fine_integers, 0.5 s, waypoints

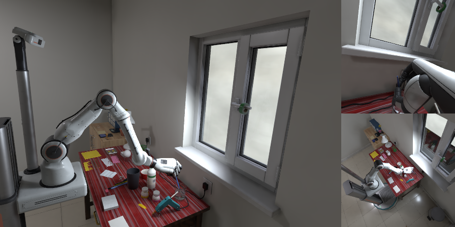R 740 -107 156, 55 10 -83, 71 -59 40, 0, tips 25 54 154, 27 76 157, 9 64 90, -14 61 80, -32 59 73. Camera 68 -1092 831, 51 83 -21, 85 -52 5
74018,-10691,15573,25179,13295,8351,0,2464,5435,15418,2650,7635,15651,933,6400,9002,-1422,6081,7978,-3153,5945,7262

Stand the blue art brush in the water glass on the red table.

74168,-10783,15537,25225,13162,8331,18,2464,5535,15419,2659,7535,15652,932,6407,9038,-1440,6096,7942,-3037,5900,7242
